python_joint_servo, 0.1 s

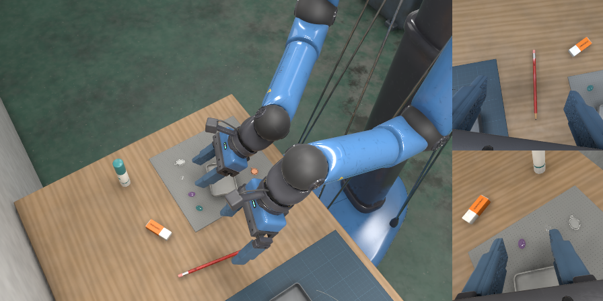R joints -45 8 82 -41 -69 -111, 520 25 79, 68 -19 -71, -28 -96 -1, 52. L joints 6 -1 116 6 -83 162, 532 238 179, 53 -5 -85, -21 -98 -7, 94. Torso joints 806. Camera 684 553 1019, -22 -50 -84, -91 41 -1
right.servo_j([-0.777, 0.135, 1.430, -0.716, -1.204, -1.937])
right.gripper.move(0.052)
left.servo_j([0.099, -0.016, 2.023, 0.101, -1.451, 2.831])
left.gripper.move(0.094)
torso.move(0.806)

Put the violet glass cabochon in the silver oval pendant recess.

right.servo_j([-0.781, 0.136, 1.420, -0.727, -1.199, -1.942])
